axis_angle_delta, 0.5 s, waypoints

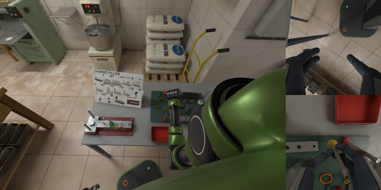R 341 -431 914, -4 16 -99, 42 90 13, 0, tips 0 -9 145, 12 13 147, -12 2 144. L 138 216 898, 27 -2 -96, -96 7 -27, 70, tips 0 44 145, 12 -43 147, -12 -43 147. Base. Head -28 54. Camera 94 -34 1736, 51 -27 -81, -47 -88 0

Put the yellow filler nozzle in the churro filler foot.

right position: 2.3 2.2 12.0; rotation: 0.01 -0.11 0.99 24.4; thumb: 0.0 0.8 -0.3; index: 0.0 -1.2 -0.5; middle: 0.0 -0.1 -0.1
left position: 0.1 0.1 0.0; rotation: -0.51 0.86 0.00 0.1; gripper: 7.0; thumb: 0.0 0.0 0.0; index: 0.0 0.0 0.0; middle: 0.0 0.0 0.0
base: 0.0 0.0 0.0
